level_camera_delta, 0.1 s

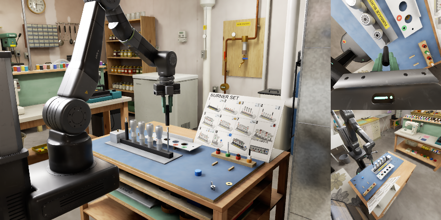R 3 280 1214, 0 100 0, 95 0 31, 17. Base. Camera 524, 0 22 97, 100 2 0

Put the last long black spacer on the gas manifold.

R501504499500500500496
